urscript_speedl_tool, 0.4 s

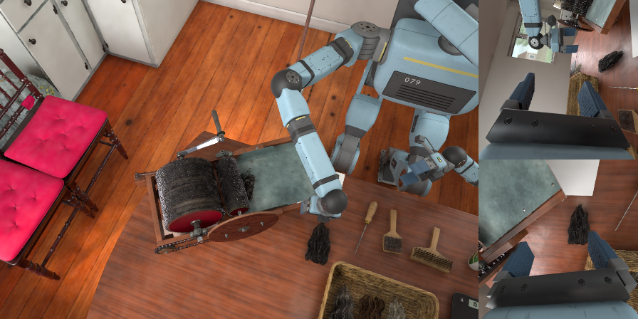R 253 1200 423, -8 98 18, 98 11 -15, 94. L 558 1129 523, -93 0 -37, 0 100 0, 75. Camera 1420, -1 89 46, 100 1 0

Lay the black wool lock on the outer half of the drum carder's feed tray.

speedl(in_tool([-0.093, 0.110, 0.146, -0.19, -0.54, 0.28]), a=5) # right
rq_move(1) # right
speedl(in_tool([0.000, 0.000, 0.000, 0.00, 0.00, 0.00]), a=5) # left
rq_move(52) # left
